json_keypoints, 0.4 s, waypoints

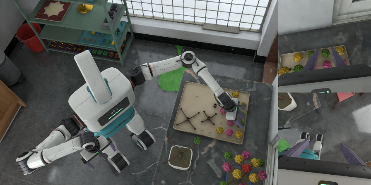R 300 -199 329, 0 0 -100, 0 -100 0, 128. L 597 563 91, 43 26 -87, 53 -85 0, 51. Base. Camera 865 -186 1671, -46 23 -85, 63 76 -14
{"right": {"points": [299.9, -199.6, 448.8, 300.0, -125.4, 329.0, 300.0, -273.4, 328.7]}, "left": {"points": [545.7, 531.2, 195.2, 615.6, 532.5, 91.4, 578.2, 592.6, 91.1]}, "base": [0.0, 0.0, 0.000]}

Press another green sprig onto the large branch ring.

{"right": {"points": [300.2, -199.5, 448.7, 300.2, -125.3, 328.8, 300.2, -273.3, 328.6]}, "left": {"points": [546.4, 531.1, 148.0, 616.1, 532.5, 44.2, 578.7, 592.6, 44.0]}, "base": [-0.2, 0.0, 0.000]}
